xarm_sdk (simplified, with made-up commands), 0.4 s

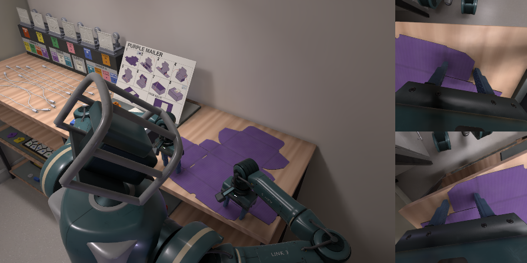R 388 -130 876, 1 10 -99, 7 99 10, 59. L 408 176 876, -1 -11 -99, 7 99 -11, 60. Base. Camera -213 -426 1726, 62 48 -61, 62 -78 2
right.set_servo_cartesian([388.0, -129.7, 876.1, 174.0, 0.3, 176.1])
right.set_gripper_position(460)
left.set_servo_cartesian([407.6, 176.1, 876.3, -173.8, -0.1, 175.8])
left.set_gripper_position(466)
base.move(0.0, 0.0, 0.0)

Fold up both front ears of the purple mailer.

right.set_servo_cartesian([389.0, -121.0, 874.9, 173.7, 0.2, 176.1])
right.set_gripper_position(461)
left.set_servo_cartesian([407.5, 167.5, 874.0, -173.4, -0.3, 175.8])
left.set_gripper_position(467)
base.move(0.0, 0.2, 0.0)
